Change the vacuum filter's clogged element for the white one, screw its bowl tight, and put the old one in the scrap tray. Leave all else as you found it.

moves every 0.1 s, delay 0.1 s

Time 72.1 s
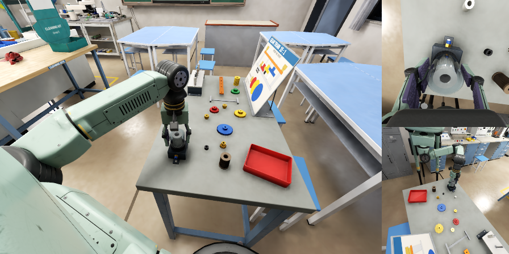C542 R487605349500600500600500505067e431558280

hold
R500496500
R500486501500501500500
R501474501
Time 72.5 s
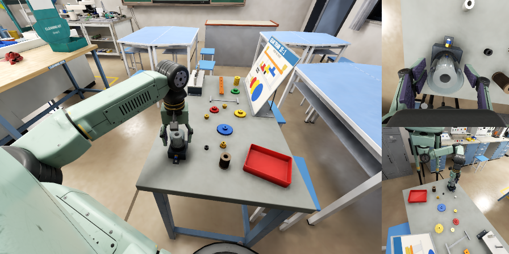C542 R487605349500600500600500505076e431558280

R502462500500501500500
R506460498500501500484
R515468495
R527482491
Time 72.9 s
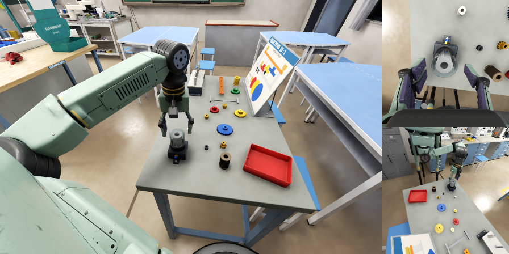C542 R488591349500600500600500503076e433552281

R539494487
R547501484e514487514
R550505483
R550508483e516501526
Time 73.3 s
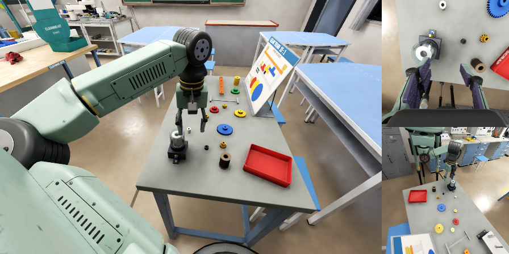C542 R503587344500600500600500503060e438547285

R551512483e517509532
R547517485
R538523487
R527527490
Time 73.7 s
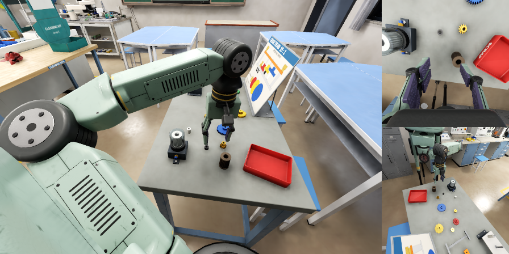C542 R524591337499600500600501503060e445547297

R515528495
R506523498
R501512499
hold
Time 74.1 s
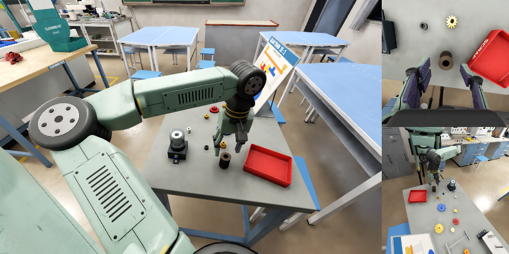C542 R531602335499600500600501503060e448550302

hold
R500500501
R500501501500500500496
R500506500
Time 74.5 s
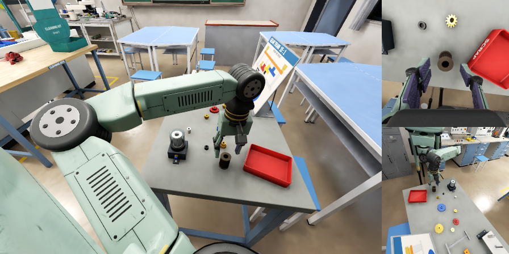C542 R531603335500600500600500503060e448550302

R500513498
R500520498
R500523499
R500521500
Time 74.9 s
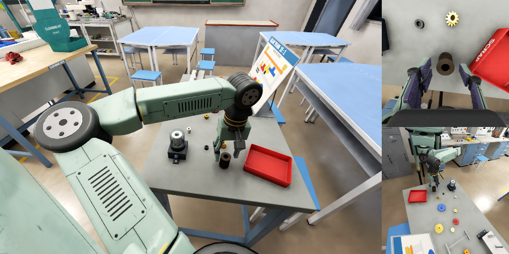C542 R531609334500600500600500503056e447552302

R500517500
R500509500
R500503500
hold
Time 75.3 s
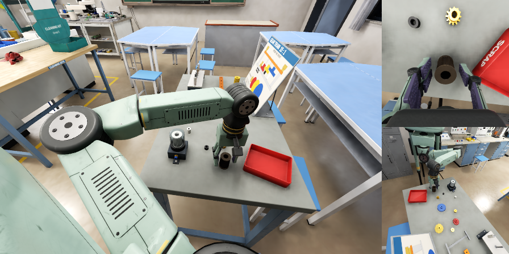C542 R531615334500600500600500503056e446556303

R500500500500500500460
R500500500500500500460
R500500500500500500460
R500500500500500500460
R500500500500500500460
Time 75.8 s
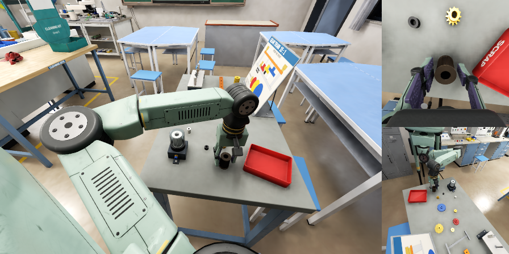C542 R531615334500600500600500503045e447556303

R500500500500500500464
hold
hold
hold
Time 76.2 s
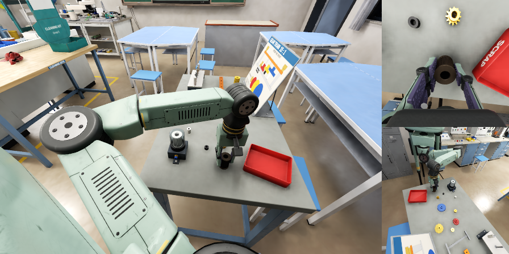C542 R531615334500600500600500503035e447556303

hold
R500488500
R501474500e503485496
R506462500
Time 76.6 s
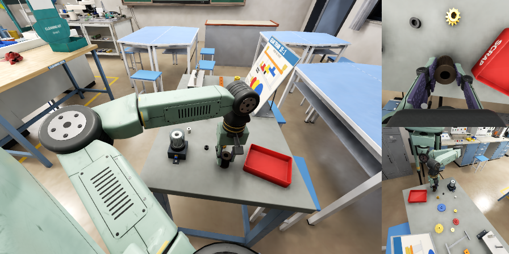C542 R531612334500600500600500503035e447555303

R514457499
R529463499
R542475499e536494529
R553488499e544500536
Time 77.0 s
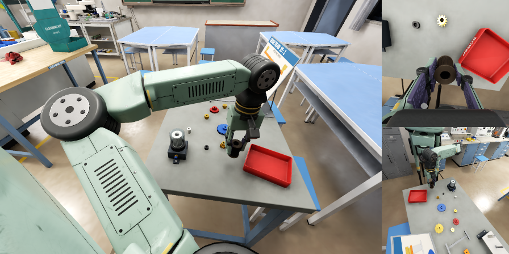C542 R537597334500600500600500503035e452546305

R556497499
R554501499
R550502499e544502523
R539505500e534513521
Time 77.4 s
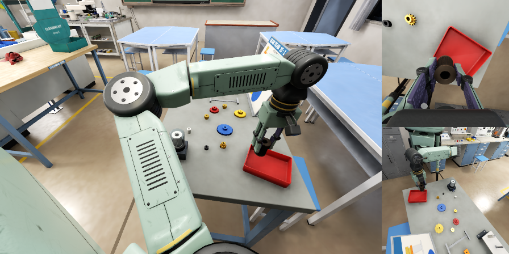C542 R562594334499600499600501503035e472545318

R528507500e525512515
R515505499e513506507
R506502499
hold
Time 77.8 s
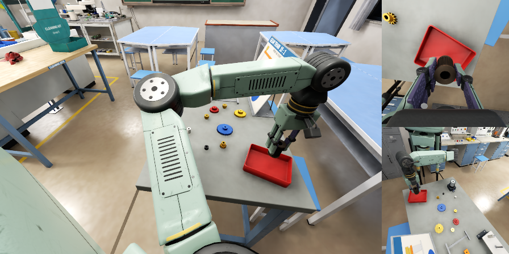C542 R572596334499600500600501503035e483548324

hold
R498512499
R496525498
R497534498
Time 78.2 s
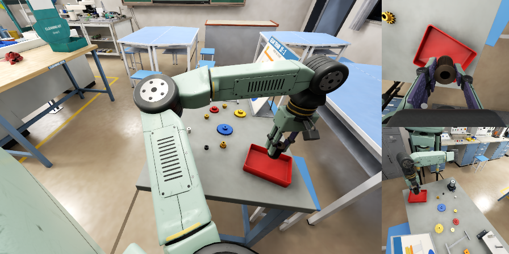C542 R571599333500600500600500503035e483549325

R499534499
R500530499
R500521500500500500517
R500511500
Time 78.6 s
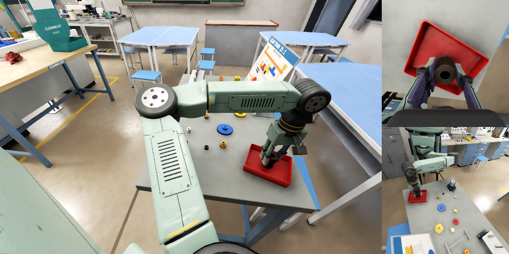C542 R571612333500600500600500503035e481555326

hold
hold
hold
hold
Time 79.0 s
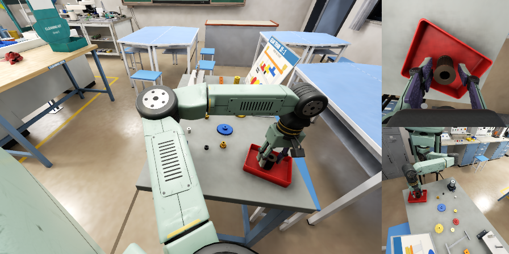C542 R571614333500600500600500503052e481556327

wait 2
R500490500
R500479500500500500540
R499465500500500500540
R499458500500500500540
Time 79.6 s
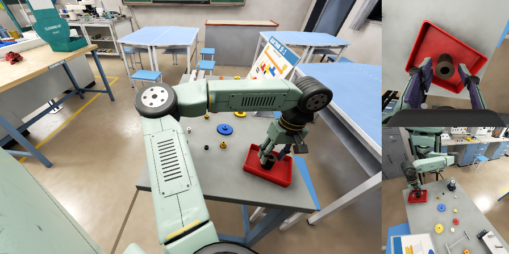C542 R571608333500600500600500503055e481555326

R499451498500500500540
R497452495500500500540
R491454487500500500540
R485461479500500500537
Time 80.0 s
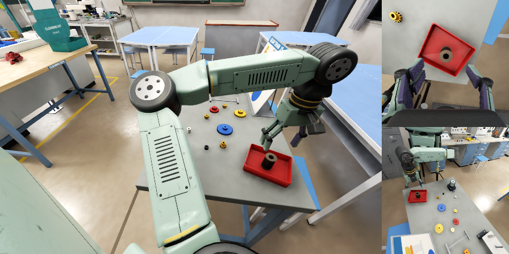C542 R570589332500600500600500503088e482547323

R481471473
R481482472e483489487
R482489474
R485493479
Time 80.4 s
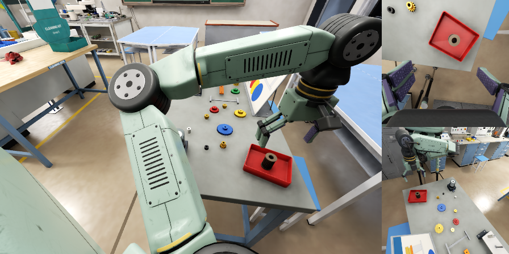C542 R563578322500600501600500503118e476541318

R491497488
hold
hold
hold
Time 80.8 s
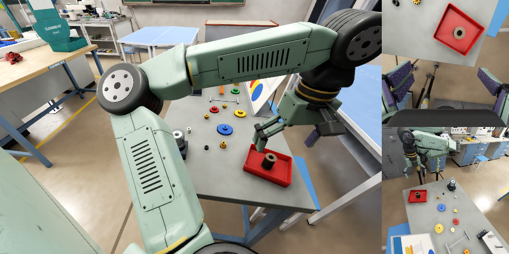C542 R560576317500600500600500503120e472540315

hold
hold
hold
hold
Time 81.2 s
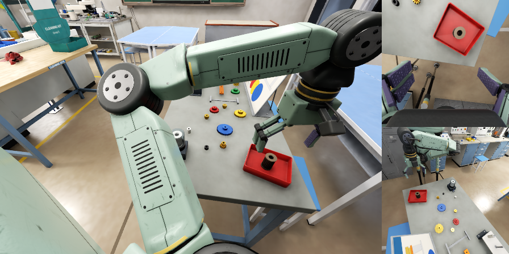C542 R560577317500600500600500503120e472540315

hold
hold
hold
hold
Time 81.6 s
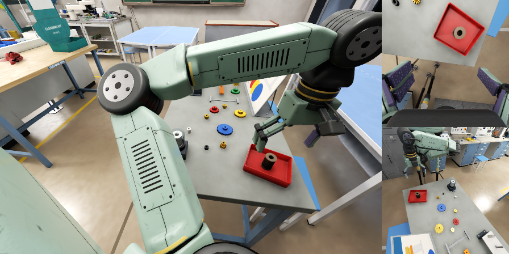C542 R560577317500600500600500503120e473540316

done
